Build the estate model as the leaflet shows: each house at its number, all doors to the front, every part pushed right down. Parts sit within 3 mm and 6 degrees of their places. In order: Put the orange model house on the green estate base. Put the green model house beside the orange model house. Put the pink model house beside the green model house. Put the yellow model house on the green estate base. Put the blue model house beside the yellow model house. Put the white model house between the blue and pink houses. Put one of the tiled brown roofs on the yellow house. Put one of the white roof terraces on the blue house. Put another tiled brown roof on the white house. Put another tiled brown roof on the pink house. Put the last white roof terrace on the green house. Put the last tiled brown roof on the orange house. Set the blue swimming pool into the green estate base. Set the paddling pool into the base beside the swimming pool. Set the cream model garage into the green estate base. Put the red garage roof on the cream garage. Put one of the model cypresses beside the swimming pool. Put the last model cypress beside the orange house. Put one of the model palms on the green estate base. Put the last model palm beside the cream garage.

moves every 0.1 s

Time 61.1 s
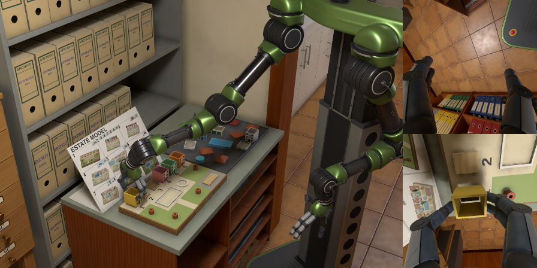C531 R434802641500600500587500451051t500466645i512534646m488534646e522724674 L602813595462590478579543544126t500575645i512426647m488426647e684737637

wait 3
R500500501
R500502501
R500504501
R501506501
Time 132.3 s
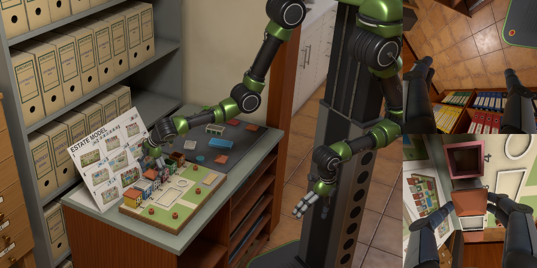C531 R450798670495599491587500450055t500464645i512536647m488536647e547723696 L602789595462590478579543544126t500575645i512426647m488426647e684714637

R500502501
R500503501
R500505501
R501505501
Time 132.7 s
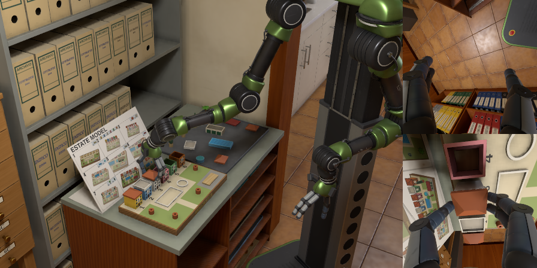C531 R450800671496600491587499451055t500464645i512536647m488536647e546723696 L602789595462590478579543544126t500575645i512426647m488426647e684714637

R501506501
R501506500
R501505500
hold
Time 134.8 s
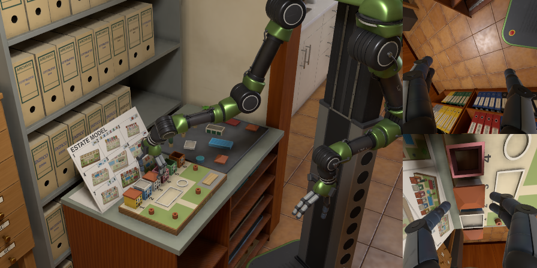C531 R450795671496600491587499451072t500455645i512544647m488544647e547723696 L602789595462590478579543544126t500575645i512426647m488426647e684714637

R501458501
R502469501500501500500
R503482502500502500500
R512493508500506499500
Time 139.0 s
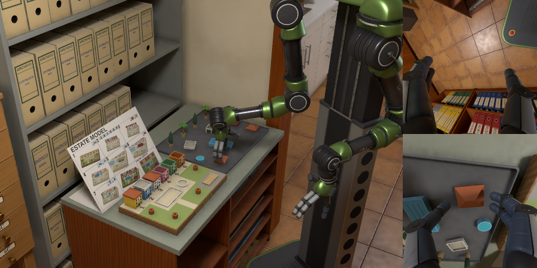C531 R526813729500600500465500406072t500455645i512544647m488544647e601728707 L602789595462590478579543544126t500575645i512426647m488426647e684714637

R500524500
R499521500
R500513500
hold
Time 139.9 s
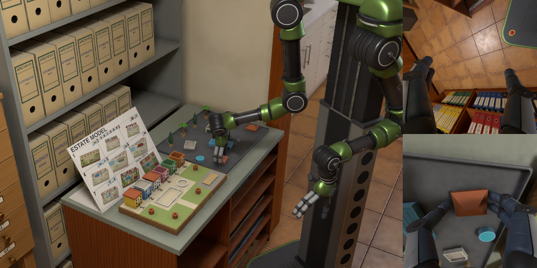C531 R526819729500600500465500406064t500460645i512540647m488540647e599729708 L602789595462590478579543544126t500575645i512426647m488426647e684714637

Rt500502500i500498500m500498500
Rt500502500i500499500m500498500
Rt500508499i500494499m500494499
Rt500512498i500490499m500490499
Rt500513498i500490499m500490499
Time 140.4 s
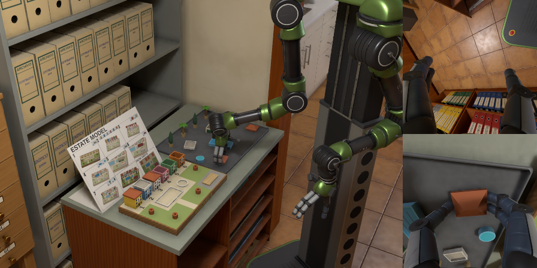C531 R526819729500600500465500406056t500464645i512536646m488537647e599729708 L602789595462590478579543544126t500575645i512426647m488426647e684714637

Ri500489499m500489499
hold
Rt500512498
Rm500490498
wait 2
R500495500
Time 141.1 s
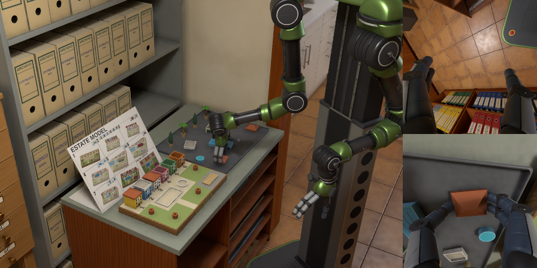C531 R526819729500600500465500406055t500464645i512536647m488536647e599729708 L602789595462590478579543544126t500575645i512426647m488426647e684714637

R499488499500499500500
R495472496500497500500
R487457492500492500500
R471447482500483500500
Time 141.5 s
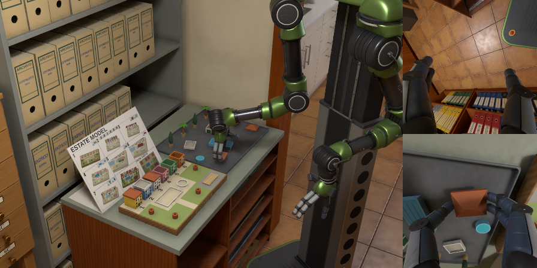C531 R524811728500600500468500405055t500464645i512536647m488536647e601729708 L602789595462590478579543544126t500575645i512426647m488426647e684714637

R455446471500473499500
R441457462500466499500
R435471458500462500500
R433485457499460500500
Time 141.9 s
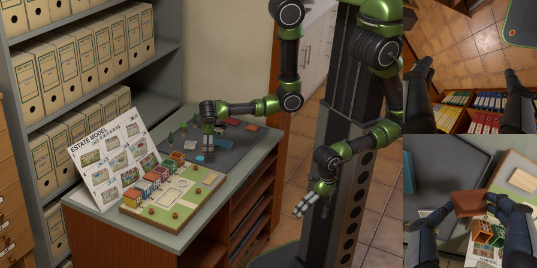C531 R507796717500600500503500400055t500464645i512536647m488536647e592730710 L602789595462590478579543544126t500575645i512426647m488426647e684714637

R432494456499459500500
R432498456499459500500
R432499456499459500500
R433499456499460501500
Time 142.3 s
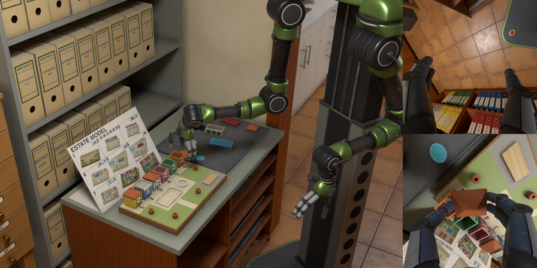C531 R484795701501600500549499413055t500464645i512536647m488536647e575730707 L602789595462590478579543544126t500575645i512426647m488426647e684714637

R434499457500460501500
R440500461500464501500
R448500468499469501500
R465500478499479501500
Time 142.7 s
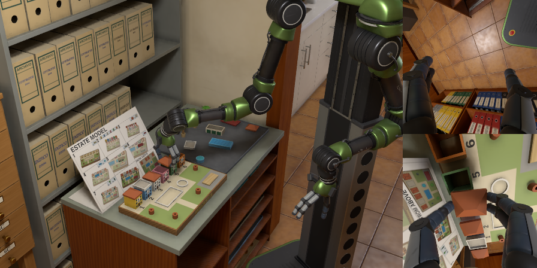C531 R463795688502600501581499442055t500464645i512536647m488536647e558727702 L602789595462590478579543544126t500575645i512426647m488426647e684714637

R481501488499488501500
R494506496
R499510500
R501509501499500501500
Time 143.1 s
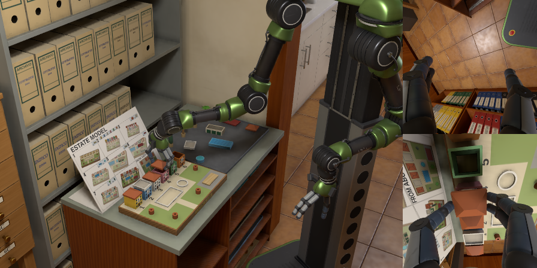C531 R458796684501600501587499451055t500464645i512536647m488536647e554726700 L602789595462590478579543544126t500575645i512426647m488426647e684714637

R501507500
R501504500
hold
hold
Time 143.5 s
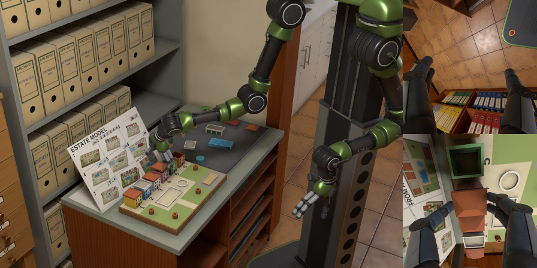C531 R458798684501600500587500451055t500464645i512536647m488536647e554726700 L602789595462590478579543544126t500575645i512426647m488426647e684714637

R501500501
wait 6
R502498500
hold
hold
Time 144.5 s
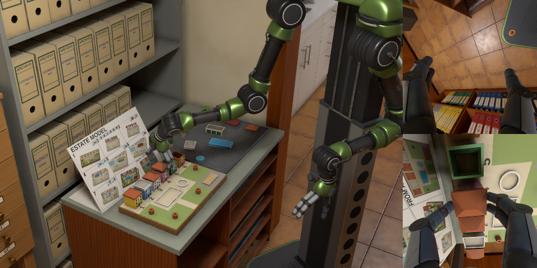C531 R458799685500600500587500451055t500464645i512536647m488536647e554726700 L602789595462590478579543544126t500575645i512426647m488426647e684714637

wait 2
R501500500
R501501500501501499500
R501503500
R500504500
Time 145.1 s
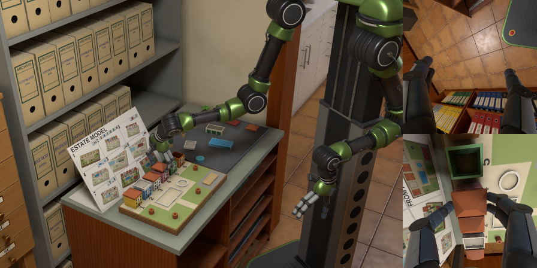C531 R458799684501600501587499450055t500464645i512536647m488536647e554726700 L602789595462590478579543544126t500575645i512426647m488426647e684714637

R501505501
R501505501
R501505501
R501505500
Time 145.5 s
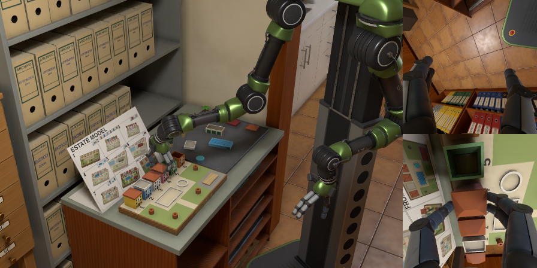C531 R458801685502600501587499450055t500464645i512536647m488536647e553726700 L602789595462590478579543544126t500575645i512426647m488426647e684714637

R501503500
R501502500
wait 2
Rt500509499i500492499m500492499
Rt500503500i500497500m500497500
Rt500499500i500501500m500501500
Rt500498500i500502500m500502500
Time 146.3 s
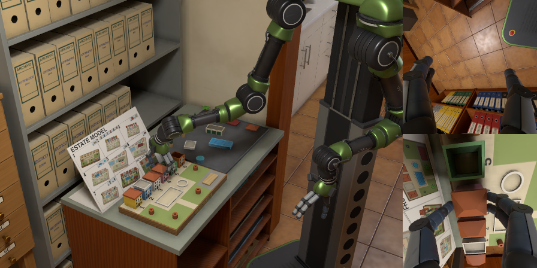C531 R458802684501600501587499450057t500463645i512537647m488537647e553726700 L602789595462590478579543544126t500575645i512426647m488426647e684714637

Rt500497500i500503500m500503500
Rt500496500i500504500m500504500
Rt500493500i500506500m500506500
hold
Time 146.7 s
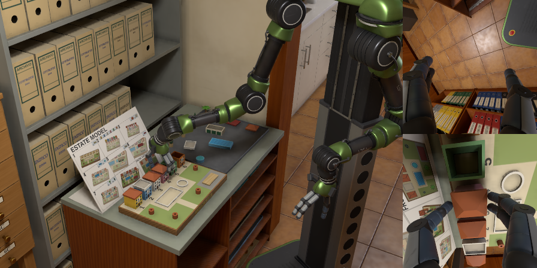C531 R458802684501600501587499450066t500458645i512541647m488541647e553726700 L602789595462590478579543544126t500575645i512426647m488426647e684714637

hold
Rt500499500
R501498500
R501493500
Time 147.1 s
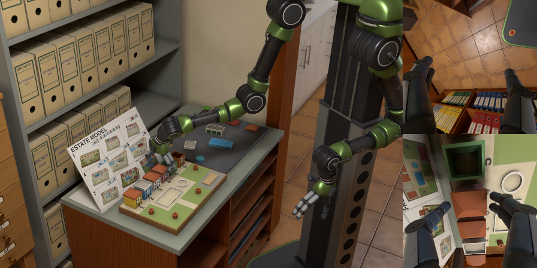C531 R458802684501600501587499450072t500455645i512544647m488544647e553726700 L602789595462590478579543544126t500575645i512426647m488426647e684714637

R502487501
R503477506500502500500
R506471514500506500500
R513475530500514500500
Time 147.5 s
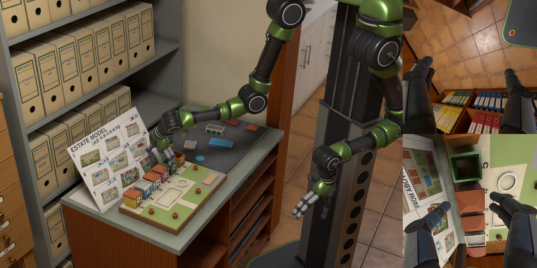C531 R459795687501600501584499446072t500455645i512544647m488544647e555726701 L602789595462590478579543544126t500575645i512426647m488426647e684714637

R521485547500521500500
R527494560500527500500
R529497567500530501500
R530499569500532501500
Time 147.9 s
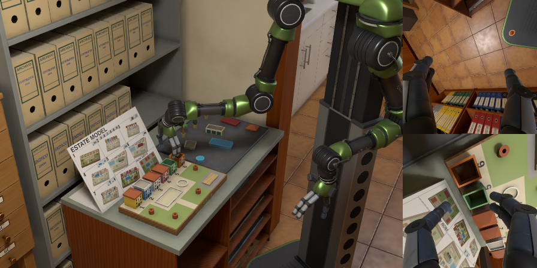C531 R467792707501600500564499423072t500455645i512544647m488544647e562728705 L602789595462590478579543544126t500575645i512426647m488426647e684714637

R530500570501533500500
R530500570501532500500
R530499570501532500500
R530499570501532500500
